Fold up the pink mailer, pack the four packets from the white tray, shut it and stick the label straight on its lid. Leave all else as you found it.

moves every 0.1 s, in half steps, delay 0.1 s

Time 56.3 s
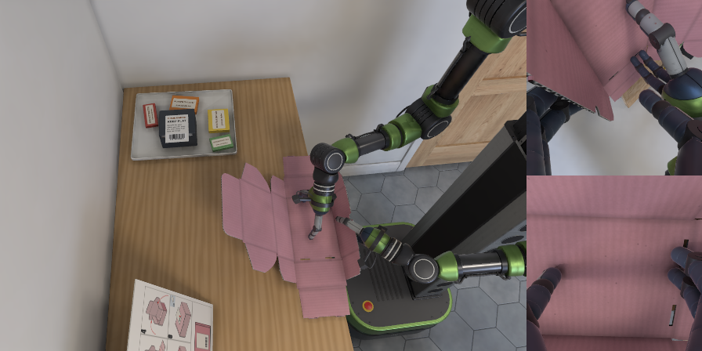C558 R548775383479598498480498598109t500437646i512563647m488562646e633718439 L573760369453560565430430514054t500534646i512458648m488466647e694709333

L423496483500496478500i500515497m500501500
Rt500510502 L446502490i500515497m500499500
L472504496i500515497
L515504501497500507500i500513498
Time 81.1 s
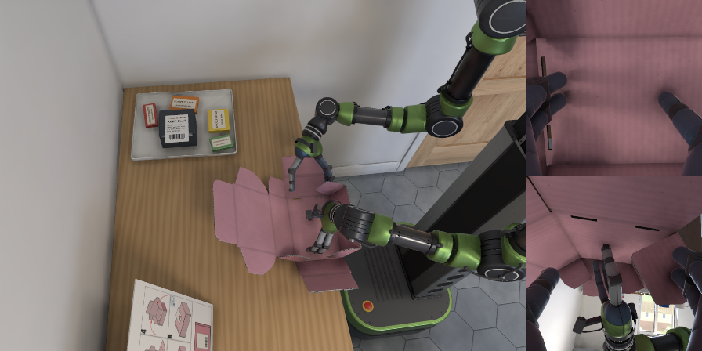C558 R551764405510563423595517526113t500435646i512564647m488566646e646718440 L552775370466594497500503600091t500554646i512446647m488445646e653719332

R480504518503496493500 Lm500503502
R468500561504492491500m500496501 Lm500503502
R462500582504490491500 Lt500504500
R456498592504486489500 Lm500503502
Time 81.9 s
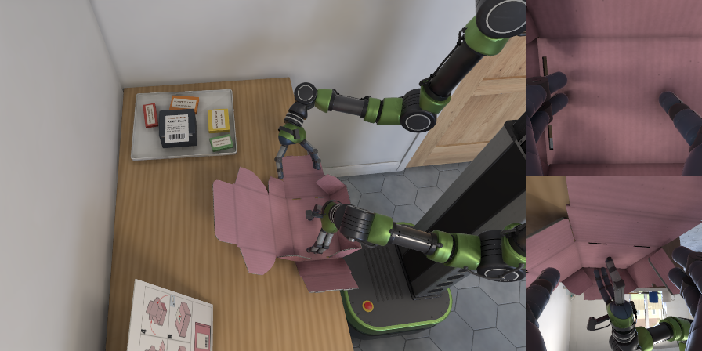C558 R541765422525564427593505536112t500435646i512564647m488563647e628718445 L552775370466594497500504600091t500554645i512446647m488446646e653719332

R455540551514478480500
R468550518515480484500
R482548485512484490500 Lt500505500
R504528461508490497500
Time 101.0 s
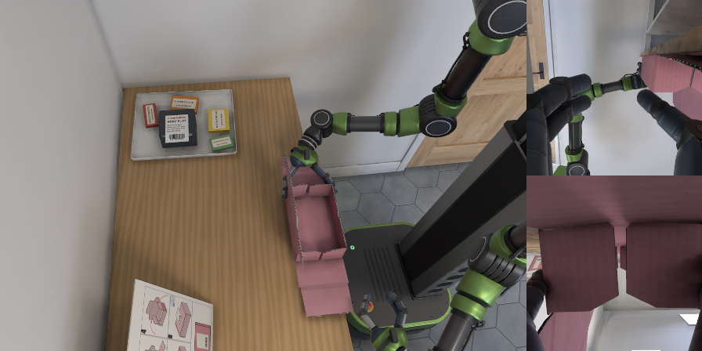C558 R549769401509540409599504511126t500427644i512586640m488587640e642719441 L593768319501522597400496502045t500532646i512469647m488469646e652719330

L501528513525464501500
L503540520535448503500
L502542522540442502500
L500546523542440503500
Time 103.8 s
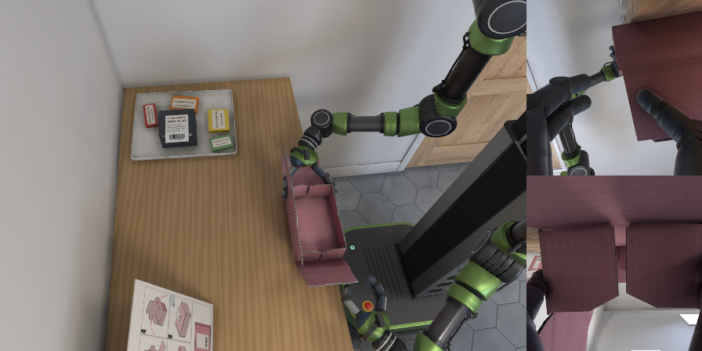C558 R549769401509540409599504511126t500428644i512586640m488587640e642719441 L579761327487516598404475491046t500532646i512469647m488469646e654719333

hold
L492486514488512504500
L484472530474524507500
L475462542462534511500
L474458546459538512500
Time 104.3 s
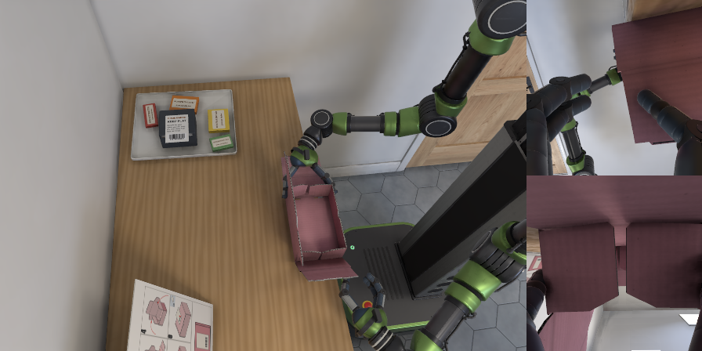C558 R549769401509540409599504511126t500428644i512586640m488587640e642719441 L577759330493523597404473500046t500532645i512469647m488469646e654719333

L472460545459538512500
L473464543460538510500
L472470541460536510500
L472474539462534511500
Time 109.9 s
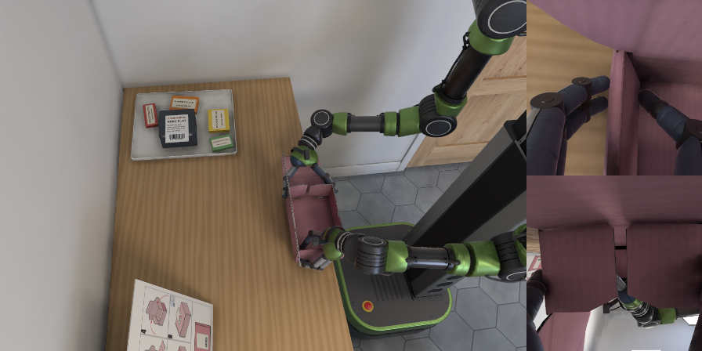C558 R549769401509540409599504511126t500427643i512587640m488587639e642719441 L545772350443582496491499600027t500532646i512488647m488488647e664718331

Lt500476492i500518492m500514493
Lt500477492i500518492m500515493
Li500520492m500516493
Li500519492
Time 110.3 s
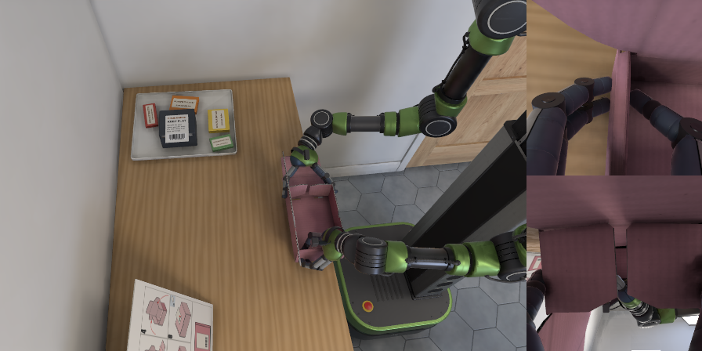C558 R549769401509540409599504511126t500427643i512587640m488588639e642719441 L545773349443582495491499600013t500522643i512491645m488491645e664718332

Lm500515494
L501492503
L501488503t500484494
hold
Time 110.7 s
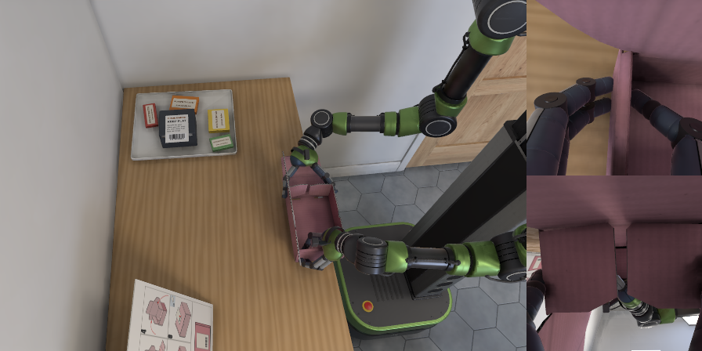C558 R549769401509540409599504511126t500427643i512587640m488588639e642719441 L545772349443582495491500600012t500522643i512493645m488493645e664718332

hold
hold
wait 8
Rt500499502i500506497m500507496
Rt500504504i500509494m500511492
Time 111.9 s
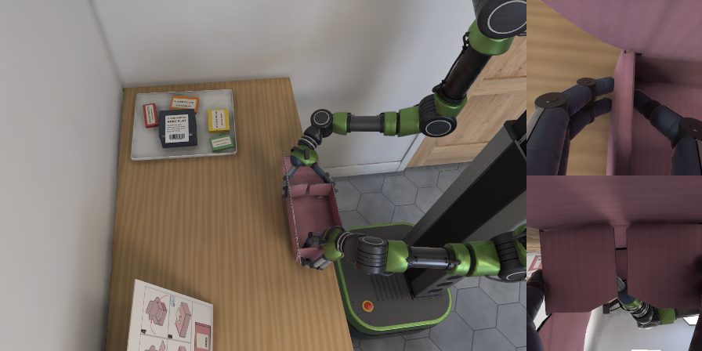C558 R549769401508540409599504511126t500427643i512587640m488588639e642719441 L545771349443582495491500600012t500522644i512493645m488493645e664718332

Rt500506504i500511492m500514490
Rt500505504i500507495m500511492
Rt500498501i500500499m500503498 L503496503t500483494m500512495
Rt500490497i500495503m500494504
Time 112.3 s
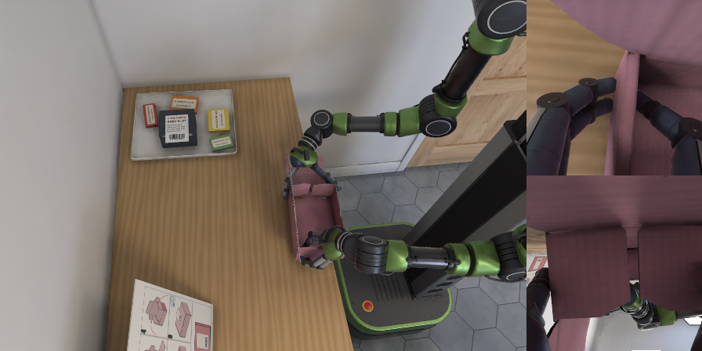C558 R549769401509540409599504511126t500430647i512597634m488601630e642719441 L545771349443582495491500600011t500522644i512495645m488494644e664718332

Rt500480489i500494504m500495504
Rt500488493i500494504m500494504
Rt500492494i500492506m500491506
Rt500502501i500492506m500489508
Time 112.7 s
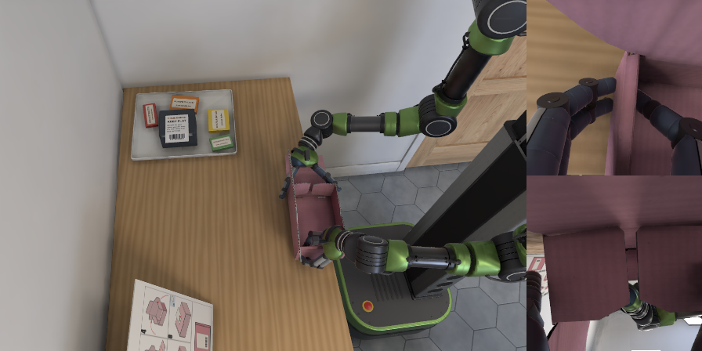C558 R549769401509540409599504512126t500414640i512594636m488598633e642719441 L545771350443582495492500600011t500522644i512495645m488494645e664718331

Rt500504502i500492506m500486509
Ri500491506m500486509
R501500498i500492504m500489506 L504498501
Rt500502501i500499500m500492504
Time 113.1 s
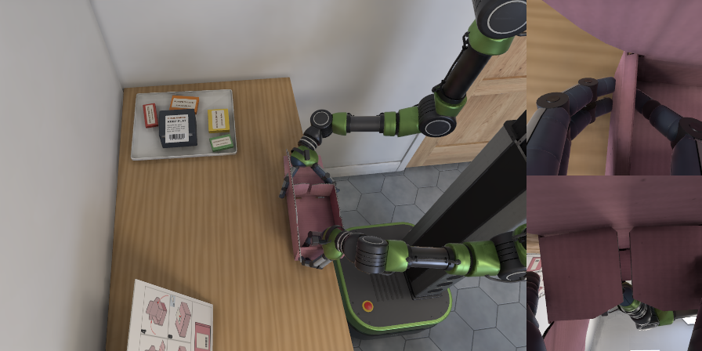C558 R549769401510540409599504513126t500417641i512589640m488591637e642719441 L544771349443582495491500600011t500522644i512494645m488493645e664718332

Ri500505496m500496502 L503500503500500500500t500485494i500515493m500511494
L503506503496500505500t500487495i500514493m500510495
Rt500502501m500508495 L503512503491502512500t500488496i500512494m500508496
Rt500502502i500501500m500510494 L504518501487502517500i500512495m500507497
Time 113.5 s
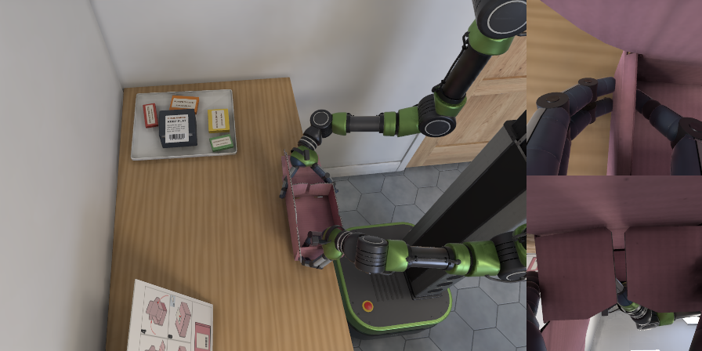C558 R549770401510540409599504512126t500418642i512591638m488589638e642719441 L544771349443582495491500600011t500522644i512494645m488494645e664718331

Rt500503502i500499501m500511493 L504520501484502520500t500489496i500511495
Rt500501500m500504497 L502520501484502520500t500495499i500508497m500502499
Rt500500499m500498501 L502524501485502518500t500494498i500510496m500503499
Rm500498501 L502522501489502513500t500493498i500511495m500504498
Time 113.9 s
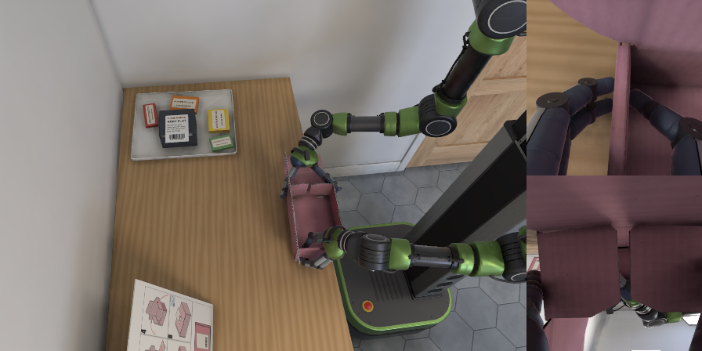C558 R549769401509540409599504512126t500419643i512592638m488600632e642719441 L544773350436576490491506599010t500521644i512494645m488494644e667718331

Rm500496503 L500500500503500497500t500492497i500509496m500505498
Ri500498501m500496503 Lt500491498i500510496m500506498
Ri500498501
Rm500496502 L502498501501500503500m500506498
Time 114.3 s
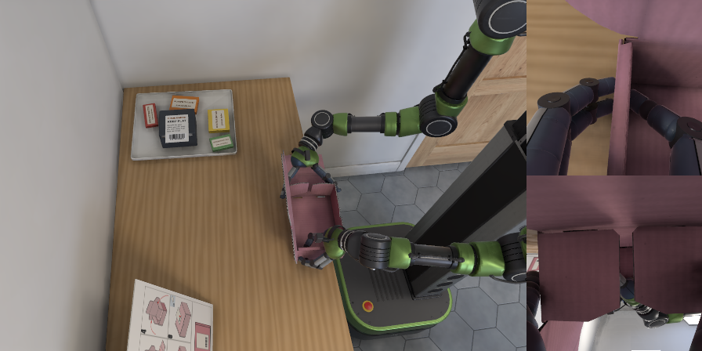C558 R549770401509540409599504512126t500418642i512593637m488596634e642719441 L544773349435575488491508599005t500518643i512496645m488496644e667718331

Ri500497501 Lt500492497i500510496
Rm500498501 L504502501498500506500t500491497i500511496m500507498
R504494500i500496502m500496502 L506514502492500510500t500494498i500508497m500504499
R506492500i500496503m500495503 L505522504488502515500t500495499
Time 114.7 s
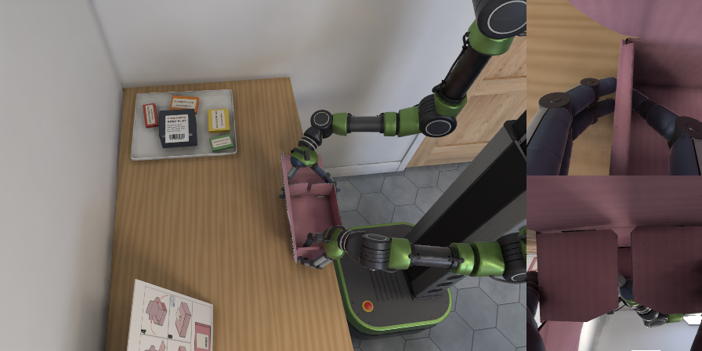C558 R549770401509540409599504512126t500418641i512591637m488594635e642719441 L544773349434575489491508599005t500518643i512496645m488496644e667718331

Rm500494504 Lt500494498i500509497m500504498
Ri500496503m500495504 L506522502t500492497i500510496m500506498
Ri500496503m500496503 Lt500491496m500506497
hold
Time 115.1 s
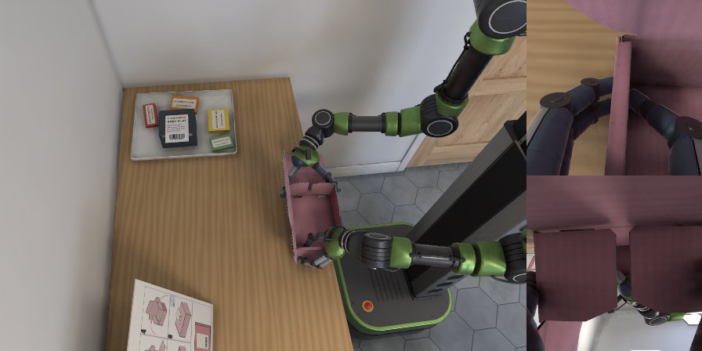C558 R550769401509540409599504512126t500417641i512590638m488592637e643718441 L544774350432572487492511599005t500518644i512496646m488497644e668717330

L506520502496498509500t500490496i500512495m500507497
Lt500490497
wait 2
R498496506502500501500i500501499m500501499 L504512501497500507500
R499494515504500501500t500501500i500501500m500501500 L504504501499500504500
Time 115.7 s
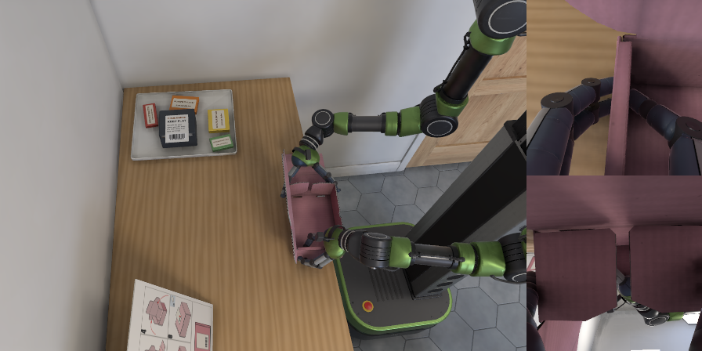C558 R550769401509540409599504512126t500417641i512590639m488591637e642719441 L544774350433573486492511599004t500518643i512496646m488497644e667718330

R499488536510498502500t500499499i500501499m500501499
R504484557516496502500t500497498i500502499m500502499
R504480572520494503500t500487491i500509491m500505497
R505478577521494502500t500484489i500512490m500507495
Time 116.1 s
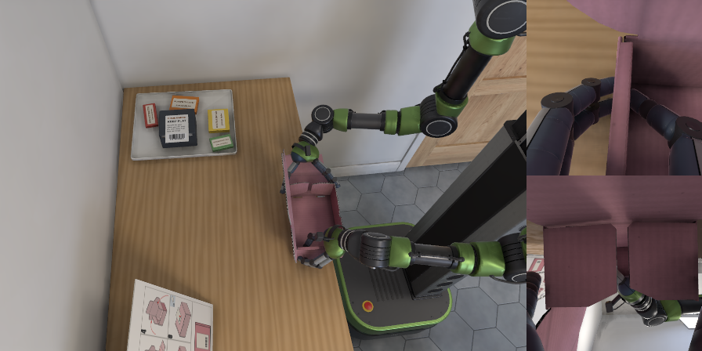C558 R550768404510543410599504513126t500417641i512591638m488592636e643719441 L544774350433573487492511599004t500518644i512496646m488497644e668718330

R504484557516494502500i500508493m500506495
Ri500503497m500505495
Rt500497498i500499500
Ri500499501
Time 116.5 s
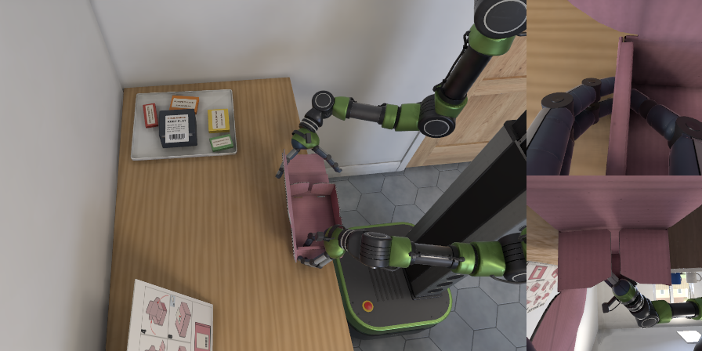C558 R550765415512552416599504516126t500402630i512601630m488600631e642719441 L544773350433573486492511599004t500519644i512497646m488497644e668718330

Rm500500499
R502498501m500497502
Ri500499500 L504504500
L504502500
L504500500
L506500500499496504500
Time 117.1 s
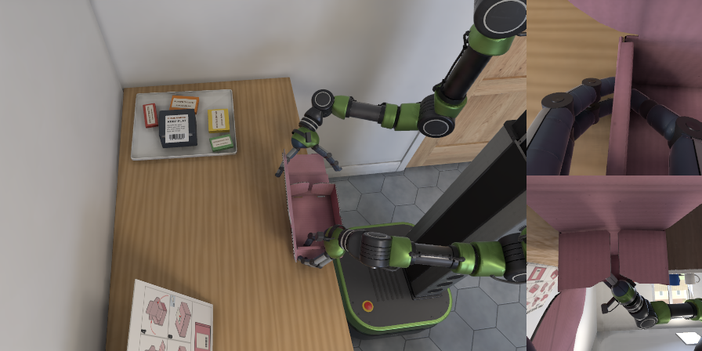C558 R550765416512553416599504517126t500400629i512598631m488599631e642719441 L544773350433573486492511599004t500519644i512497646m488497644e668718330

L509500499499492502500
L511500498499490502500
L512500496499488504500
hold
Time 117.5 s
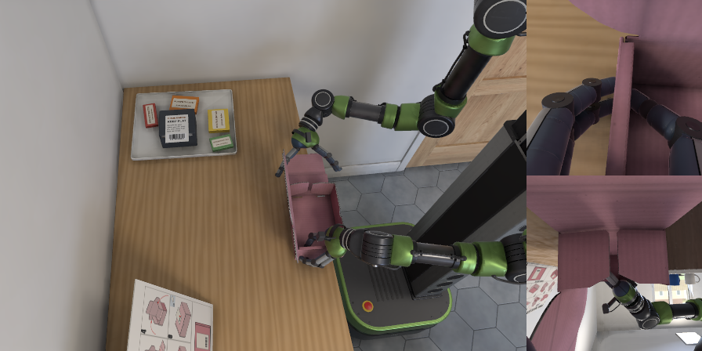C558 R550765416512553416599504517126t500400629i512597632m488599631e642719441 L545773350433573484488511599004t500519644i512497646m488498644e669717330

hold
hold
L503500499499498502500
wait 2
R516502519489508502500t500504503i500495503m500495503 Lt500491497i500507497m500504498
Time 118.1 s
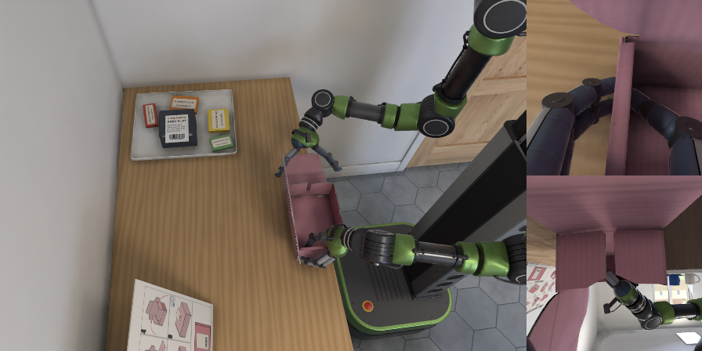C558 R550765416512553416599504517126t500400629i512597632m488599631e642719441 L546773349433572482485511598004t500519644i512497646m488498644e670717329

R531506537478516502500t500512508i500487508m500487508 Lt500497499i500503499m500502499
R543510551467522502500t500512508i500487508m500487508 L504500501499500502500t500501500i500499500m500499500
R548512555462526505500t500510507i500489507m500489507 L506494500t500502500i500498500m500498500
R549518555460526504500t500511508i500489508m500488508 L516472502t500503500i500497500m500497500
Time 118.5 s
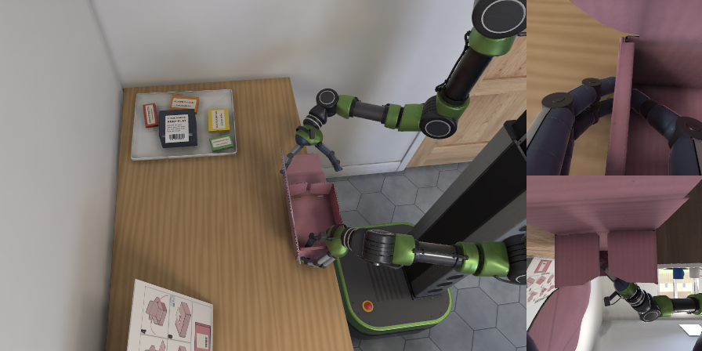C558 R554766420506545411599506510126t500409635i512588638m488589637e644719439 L546773349433572482485511598006t500520644i512496646m488497644e670717329

R550522553457524505500t500511507i500490506m500489507 L526446504t500504500i500496500m500496500
R554526550457524505500t500513507i500489506m500489507 L535424505t500510501i500483500m500484502
R555528547457524505500t500514504i500487503m500488504 L538416506t500508501i500483500m500484502
R558526546460526504500t500512502i500489502m500488502 L539420517500504494500t500504501m500486501
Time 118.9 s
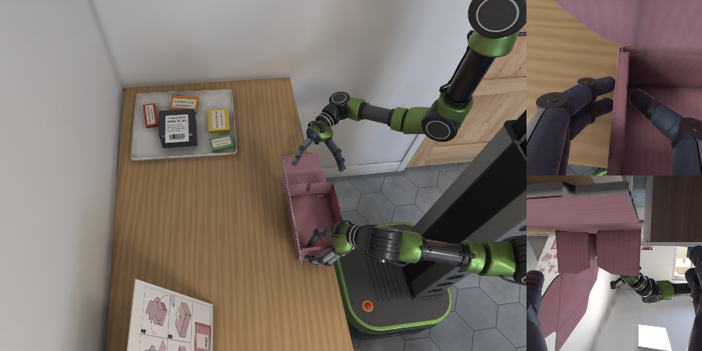C558 R561768429492524403599509494126t500421643i512577645m488577645e646718437 L549767350433572482485511598016t500525644i512491646m488492645e674716328

R560522544460526504500t500512500i500487500m500488500 L535430533501506485500t500498500
R562518541461526502500t500511500i500489500m500489500 L529450547500510477500t500495500m500496500
R561518536463526501500t500511500i500489500m500489500 L524470556500512472500
R561520525464528499500t500512500i500489500m500489500 L518488558501514468500
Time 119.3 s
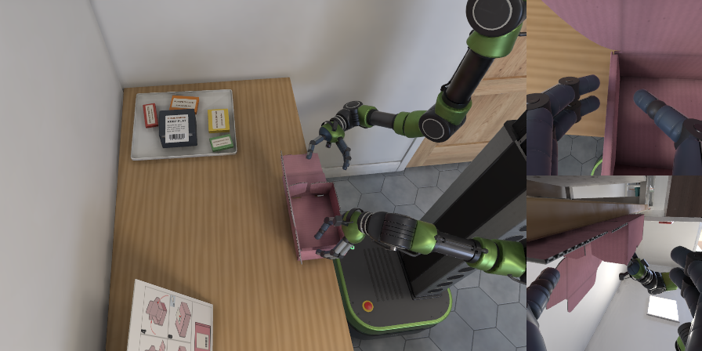C558 R570772436477501403597508478108t500437646i512561647m488562647e644718436 L555756354437576484489512599033t500527645i512477646m488478646e676716327

R557526513467528498500t500512500i500489500m500489500 L513504556504514467500
R545536496468528494500t500511500i500489500m500489500 L506518552505514465500
R526546482471526493500t500512500i500489500m500489500 L498530544505514465500
R499552474474524490500t500512500i500488500m500489500 L488544538504516461500
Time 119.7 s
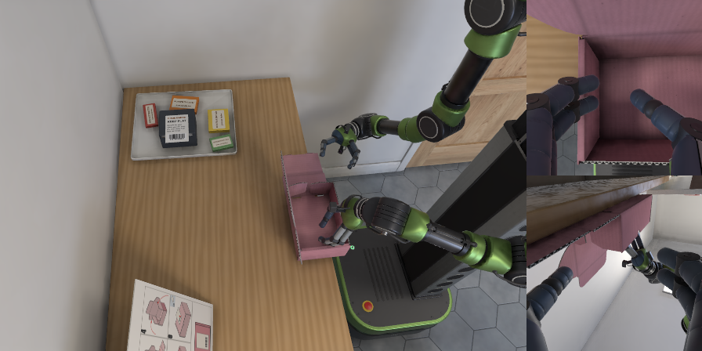C558 R578775439462483409592501462082t500450646i512549647m488550647e643718435 L557755363450586489498512599031t500525645i512477646m488477646e667717328

R477550470479522488500t500512500i500488500m500489500 L481558533505516459500
R475536475t500511500i500489500m500488500 L477568527504516461500
R482522485494508493500t500505500i500495500m500495500 L478574519504514467500
R494510493497504497500t500504500i500496500m500495500 L485572511504510478500
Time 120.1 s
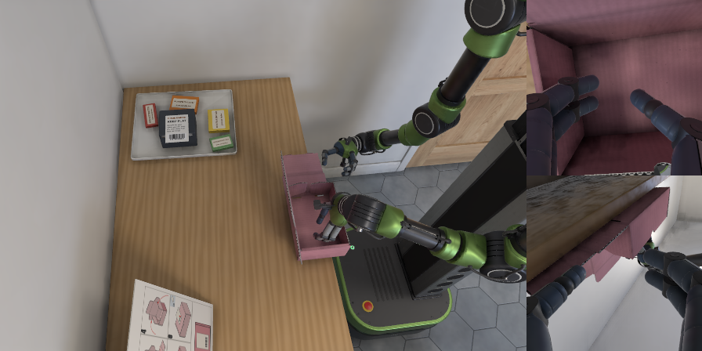C558 R576783435450474417587491451055t500464646i512535647m488537647e640719440 L555764369468595494509509599031t500525645i512477646m488477646e654719332

Rt500503499 L494564504
Rt500507499i500494499m500495499 L500554500
Rt500502499i500498499m500498499 L503542499
Rt500499501m500499500 L503528499500500500500
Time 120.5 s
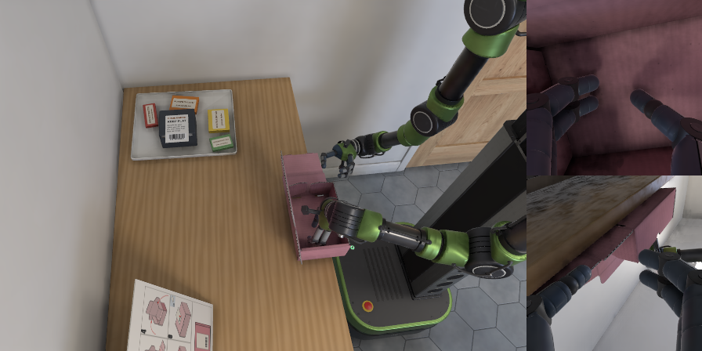C558 R575784434449474418586489450046t500469645i512531647m488532647e640719441 L553775371478597497514506599031t500525645i512477646m488477646e647718333

Ri500502500 Lt500502501
R498500499t500498501 Lt500499500i500503499m500503500
Rt500499500 Lt500495500i500506499m500506500
Lt500491498i500509498m500509499
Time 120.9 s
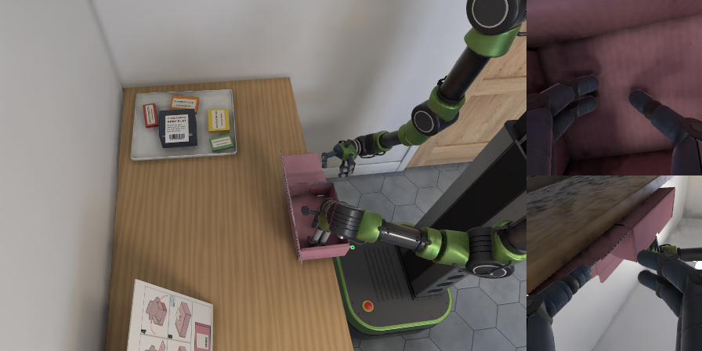C558 R576784435449474418586489450046t500468646i512531646m488531647e639719441 L553775371477597498514506599029t500523644i512477646m488476645e646718334

Lt500490498i500508498m500510499
Lt500491498i500505499
Lt500497500i500499500m500507500
R498498499 Lt500503502i500496501m500504502
